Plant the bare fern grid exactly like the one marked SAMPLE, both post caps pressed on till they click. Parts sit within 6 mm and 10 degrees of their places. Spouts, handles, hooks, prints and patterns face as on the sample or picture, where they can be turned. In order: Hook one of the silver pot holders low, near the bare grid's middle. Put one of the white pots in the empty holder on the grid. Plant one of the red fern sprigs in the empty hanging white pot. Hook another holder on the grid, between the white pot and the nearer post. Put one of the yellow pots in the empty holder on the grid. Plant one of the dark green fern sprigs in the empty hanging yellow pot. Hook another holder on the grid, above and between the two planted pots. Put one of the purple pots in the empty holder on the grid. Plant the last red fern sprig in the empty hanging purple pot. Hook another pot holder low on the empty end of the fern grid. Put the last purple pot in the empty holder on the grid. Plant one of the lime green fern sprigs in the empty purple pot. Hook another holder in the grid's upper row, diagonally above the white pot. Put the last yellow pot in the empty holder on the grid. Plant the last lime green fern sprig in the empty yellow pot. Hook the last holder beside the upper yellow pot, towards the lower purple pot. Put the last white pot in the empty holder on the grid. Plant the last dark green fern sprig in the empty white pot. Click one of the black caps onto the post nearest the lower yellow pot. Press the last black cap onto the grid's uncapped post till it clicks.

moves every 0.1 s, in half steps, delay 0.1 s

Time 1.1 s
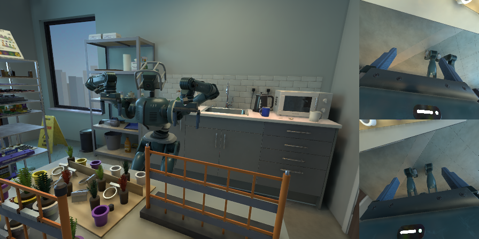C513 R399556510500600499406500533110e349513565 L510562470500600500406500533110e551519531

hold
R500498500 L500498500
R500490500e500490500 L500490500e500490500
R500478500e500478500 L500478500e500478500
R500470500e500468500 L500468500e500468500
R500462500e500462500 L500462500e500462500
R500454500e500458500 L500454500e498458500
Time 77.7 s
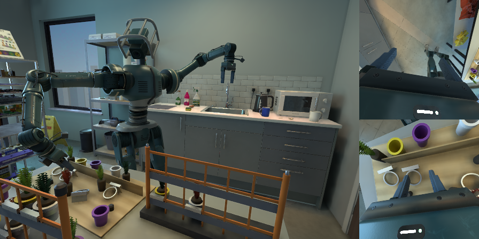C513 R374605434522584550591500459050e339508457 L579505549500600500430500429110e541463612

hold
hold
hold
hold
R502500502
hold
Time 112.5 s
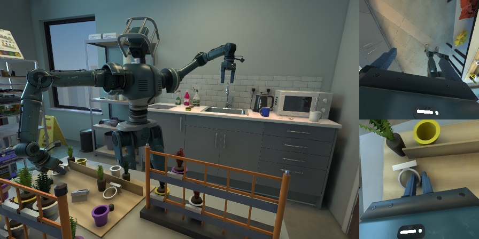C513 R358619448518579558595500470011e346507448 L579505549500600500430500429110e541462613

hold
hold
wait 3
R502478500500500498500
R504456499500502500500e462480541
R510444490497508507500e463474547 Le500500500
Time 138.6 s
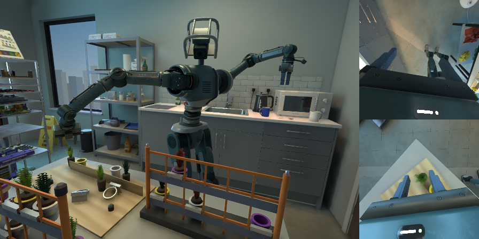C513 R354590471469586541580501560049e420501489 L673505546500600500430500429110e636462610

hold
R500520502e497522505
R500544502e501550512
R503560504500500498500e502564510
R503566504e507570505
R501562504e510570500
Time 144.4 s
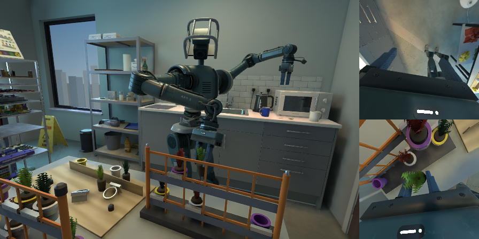C513 R524579395479592467427508568034e465507427 L673505546500600500430500429110e636462610

R596514421492476510500e607510473
R593516419492476510500e608508481
R589518418492478510500e609514491
R583518419492478512500e608520500
R573520427494480509500
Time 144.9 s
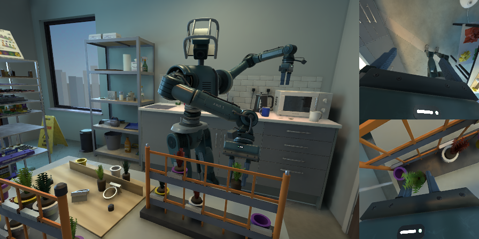C513 R552583371478586455413503549034e502511421 L673505546500600500430500429110e636462610

R551518442495486507500
R530514457497492505500
R512510477
R502504491498498500500
hold
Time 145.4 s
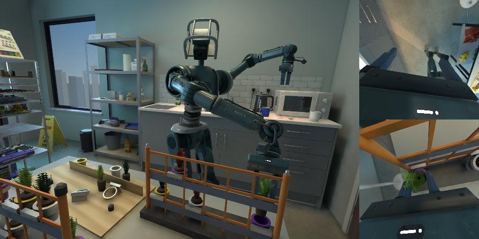C513 R563587360477584450409499541034e515516423 L673505546500600500430500429110e636463609

hold
hold
hold
R498500500
hold
hold
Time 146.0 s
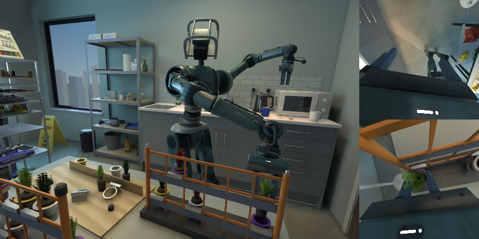C513 R562587360477583450408499540034e514516423 L673505546500600500430500429110e636463609

hold
R499510494500498498500
R498522488499498496500
R496532491
R499534496
R500534500
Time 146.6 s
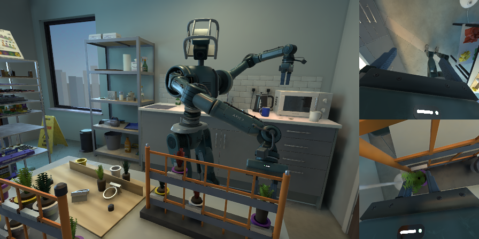C513 R562592358479584449408501539034e515518424 L673505546500600500430500429110e636463609

R500530500
R500524500
R500514498
R500508500
hold
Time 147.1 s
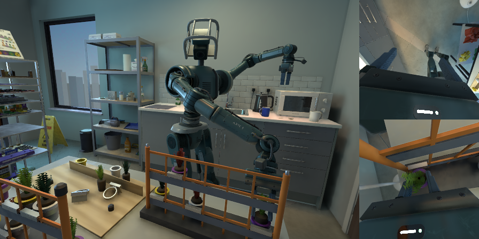C513 R562599358479584449408501539034e517523426 L673505546500600500430500429110e636463609

hold
hold
R500498500500500500516
hold
R500500500
hold
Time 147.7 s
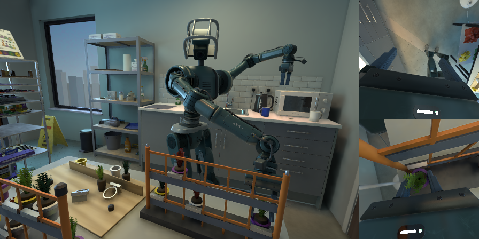C513 R562599358479584449408501539049e517523426 L673505546500600500430500429110e636463609

hold
hold
hold
hold
R515486532e491480496
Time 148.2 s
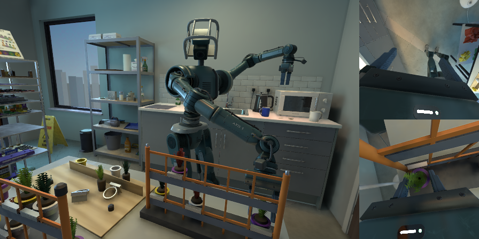C513 R562599358479584449408501539050e517523426 L673505546500600500430500429110e636463609

R524474564502498500500e479468488
R501478573507486505500
R467488568513474512500
R435494569520458518500
R411496574527446523500e394468490
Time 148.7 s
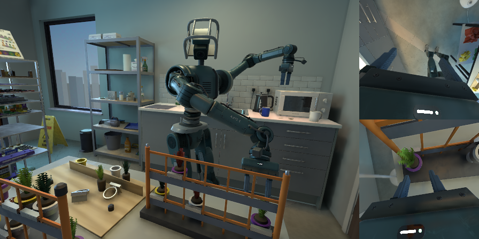C513 R562595372482585451404496529050e508517422 L674505546500600500430500429110e636462610

R402496576527440523500e385468500
R397498575527438521500e384474510
R394500571526436519500e380480521
R392500568526436517500e380482531
R391500566526434515500e382486543
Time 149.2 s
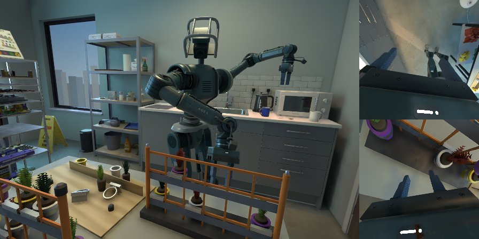C513 R536594392488592463407476471050e477509423 L673505546500600500430500429110e636462610

R390500562525432513500e383488555
R387502556523432512500
R386504549522430510500
R385506538524428505500
R390508529523430503500
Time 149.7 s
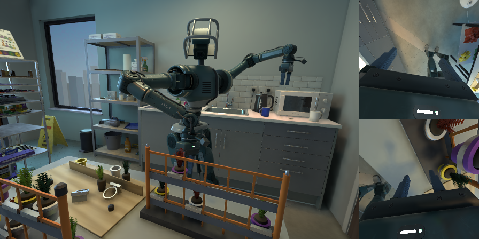C513 R502595410496598481454481413050e439506446 L673505546500600500430500429110e636462610

R392510519521432502500
R394510510520432498500
R398512501519432494500
R401514494519434494500
R402514490519434492500
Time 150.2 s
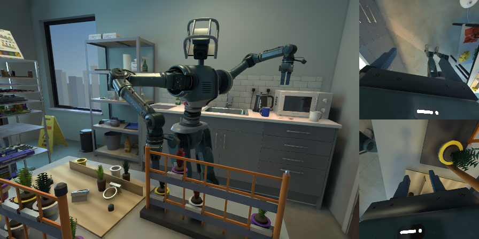C513 R476597413503600498509498400050e429503460 L673505546500600500430500429110e636462610

R405516483518434488500
R406518479517434484500
R407522475517436482500
R408526472516438480500
R427526474513450483500
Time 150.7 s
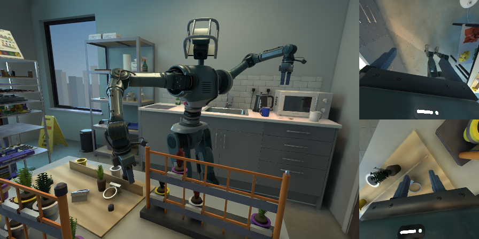C513 R449602409510597520565509424050e431504457 L673505546500600500430500429110e636462610

R451524480508466488500
R475514489503482495500
R491504496
hold
hold
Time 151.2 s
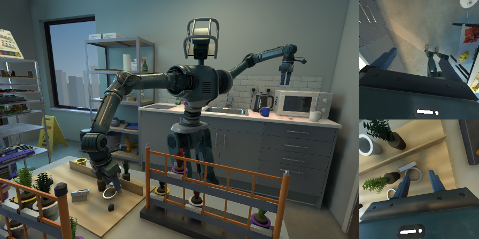C513 R437607405512595530584507446050e440507446 L673505546500600500430500429110e636462610

R502502500500500500467
hold
R500500498
hold
hold
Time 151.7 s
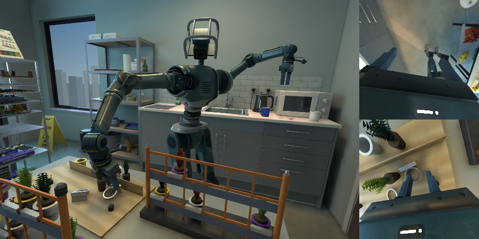C513 R437607404512595530584507446031e440507445 L673505546500600500430500429110e636462610

hold
hold
hold
R500520500498502500500
R500542500498504500500
R498548500
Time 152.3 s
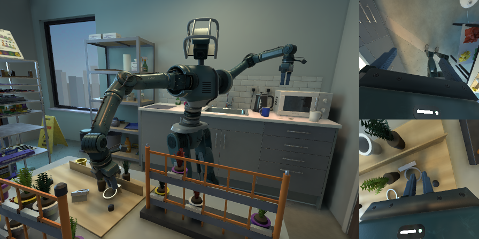C513 R437609405512595530583506445017e441508444 L673505546500600500430500429110e636462610

R498546502e539522471
R501536506e523522485
R502522508e509514494
R501510504e504504499
hold
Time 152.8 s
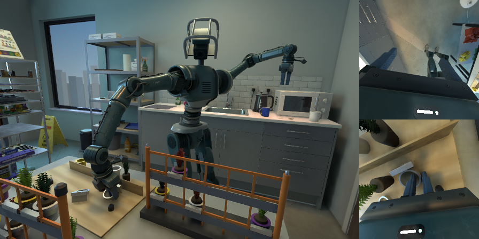C513 R437619406512595529583507444017e449512437 L673505546500600500430500429110e636462610

hold
R500500500500500500483
R500500500
hold
hold
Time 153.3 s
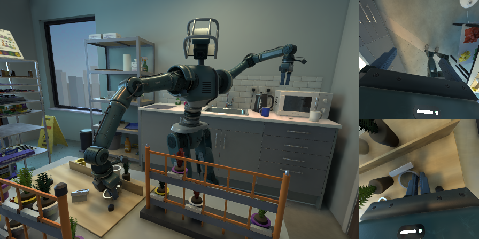C513 R437620406512595529583506444005e450513437 L673505546500600500430500429110e636462610

hold
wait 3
R500478500
R504456499500504500500
R513442495499516504500
R525434491500532510500e454466544 Le500500500
